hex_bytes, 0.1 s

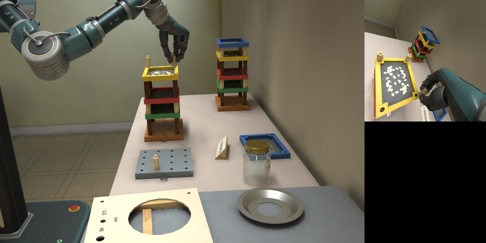R -38 191 1156, 0 100 1, 71 -1 71, 7, tips 15 36 124, 24 58 125, 6 58 124, -10 43 56, -22 42 51. Base. Camera 469, -1 33 94, 100 4 0

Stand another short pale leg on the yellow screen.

804805824800800800FFF800800800800800800800800800800800800800800800800800800
